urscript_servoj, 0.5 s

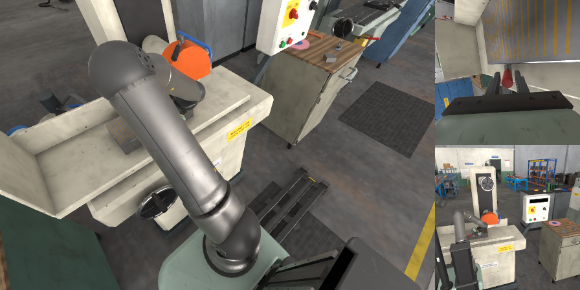R joints -12 39 -49 115 79 87 -71, 513 -44 73, 29 74 -60, -1 -63 -78, 31. Torso joints 482. Base. Camera -12 100 616, 45 -41 -79, -67 -74 0
servoj([-0.2046, 0.6846, -0.8603, 2.0107, 1.3833, 1.5217, -1.2324])
rq_move(183)
set_torso([0.482])
set_base([0.000, 0.000, 0.0000])

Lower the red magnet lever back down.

servoj([-0.1914, 0.6648, -0.8680, 2.0289, 1.3509, 1.5408, -1.2422])
rq_move(135)
set_base([0.000, 0.000, -0.0001])
